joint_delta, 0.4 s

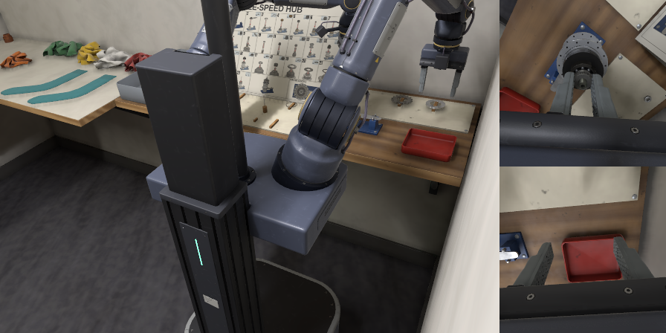R joints -5 27 -28 89 -7 60 -16, 474 -368 980, 0 0 -100, 0 -100 0, 72. L joints -18 59 49 76 -52 84 -164, 424 -124 1009, 0 0 -100, 85 53 0, 20. Torso joints 519. Base. Camera -661 -476 1501, 67 46 -58, 51 -86 -9

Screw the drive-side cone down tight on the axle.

L500499499501502497509515 B500500500
